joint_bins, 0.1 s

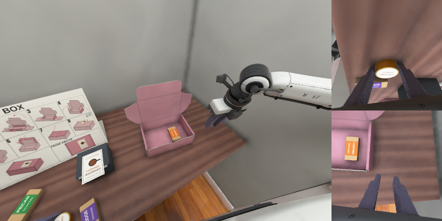R joints 95 72 -92 126 -98 81 -128, 420 -293 152, 24 3 -97, 3 -100 -2, 30. L joints 55 114 -110 131 -47 17 87, 235 323 20, 38 -52 -77, 81 59 0, 56. Torso joints 366. Base. Head -13 43. Camera 151 -19 540, 71 -16 -68, -22 -97 0

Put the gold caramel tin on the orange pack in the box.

128 128 128 128 128 128 128 59 128 135 146 135 118 142 146 105 128 128 128 128 128 128
